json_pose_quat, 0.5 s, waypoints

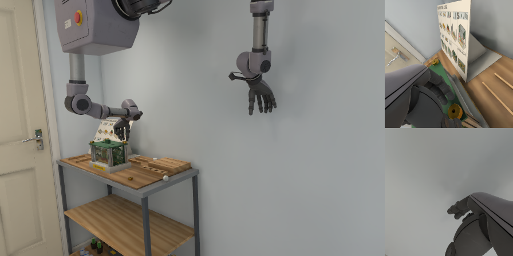R 487 -387 366, 0 0 -100, 100 0 0, 96, tips 15 -12 123, 26 105 124, 5 106 125, -16 106 122, -40 102 103. L 343 416 193, 1 -1 -100, -2 -100 1, 33, tips 15 -23 124, 23 -71 125, 5 -71 125, -11 -40 66, -27 -38 60. Base. Camera -472 -865 453, 74 66 -14, 66 -75 -4
{"right": {"position": [0.487, -0.387, 0.366], "rotation": [0.001, 0.707, 0.707, 0.000], "gripper": 0.096, "thumb": [0.015, -0.012, 0.123], "index": [0.026, 0.105, 0.124], "middle": [0.005, 0.106, 0.125], "ring": [-0.016, 0.106, 0.122], "little": [-0.040, 0.102, 0.103]}, "left": {"position": [0.343, 0.416, 0.193], "rotation": [0.005, 1.000, -0.008, 0.006], "gripper": 0.033, "thumb": [0.015, -0.023, 0.124], "index": [0.023, -0.071, 0.125], "middle": [0.005, -0.071, 0.125], "ring": [-0.011, -0.040, 0.066], "little": [-0.027, -0.038, 0.060]}, "base": [0.000, 0.000, 0.000]}

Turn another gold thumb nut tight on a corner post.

{"right": {"rotation": [0.000, 0.707, 0.707, 0.000]}, "left": {"position": [0.343, 0.416, 0.178], "rotation": [-0.001, 0.966, 0.259, -0.002], "gripper": 0.021, "thumb": [0.015, -0.029, 0.124], "index": [0.022, -0.065, 0.125], "middle": [0.005, -0.063, 0.125], "little": [-0.027, -0.037, 0.059]}}
